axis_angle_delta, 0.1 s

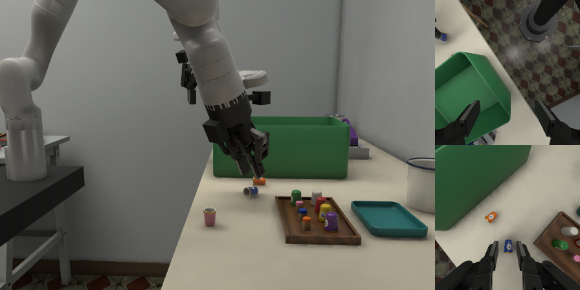R 674 14 62, 32 31 -90, 69 -72 0, 31. L 572 264 167, 2 -8 -100, -83 55 -6, 85. Camera 654 -690 232, -6 98 -19, 100 6 0

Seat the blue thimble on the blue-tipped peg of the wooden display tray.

right position: 0.0 0.0 -0.5
left position: 0.0 0.0 0.0
